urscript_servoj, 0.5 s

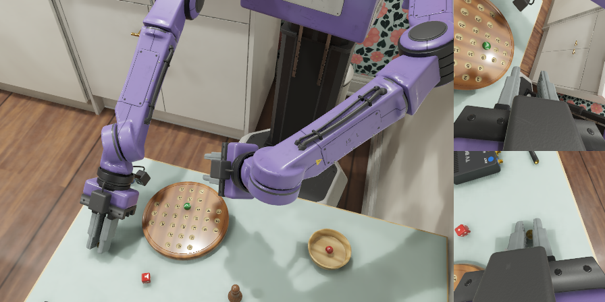R joints 93 -11 -2 32 -1 -20 16, 806 -121 21, 70 7 -71, 11 -99 0, 15. L joints 97 17 63 51 6 -86 -15, 598 20 119, -25 -70 -67, -73 -32 61, 30. Torso joints 748. Camera 1007 275 778, -55 -30 -78, -48 88 0
servoj([1.6298, -0.1964, -0.0313, 0.5511, -0.0237, -0.3449, 0.2859]) # right
rq_move(215) # right
servoj([1.6876, 0.2958, 1.1026, 0.8948, 0.1117, -1.5056, -0.2610]) # left
rq_move(174) # left
set_torso([0.748])

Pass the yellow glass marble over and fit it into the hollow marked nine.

servoj([1.7381, -0.1394, 0.0976, 0.6657, 0.0394, -0.3871, 0.2542]) # right
rq_move(225) # right
servoj([1.6884, 0.2968, 1.1024, 0.8973, 0.1110, -1.5041, -0.2612]) # left
